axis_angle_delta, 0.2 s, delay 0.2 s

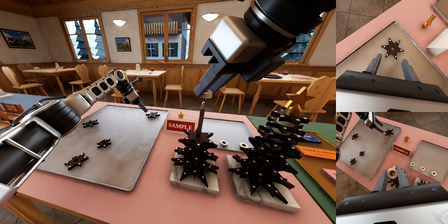R 380 -13 1066, 50 40 -77, 63 -77 0, 27. L 665 272 866, 33 -44 -84, -80 -60 0, 56. Base. Camera 129 19 1131, 87 19 -45, 21 -98 0

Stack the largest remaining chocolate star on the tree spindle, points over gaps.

right position: 0.1 0.1 -2.7; rotation: -0.61 0.78 0.13 0.1; gripper: 0.0
left position: 1.3 -1.8 -3.7; rotation: -0.07 0.23 0.97 0.5
base: 0.0 0.0 0.0
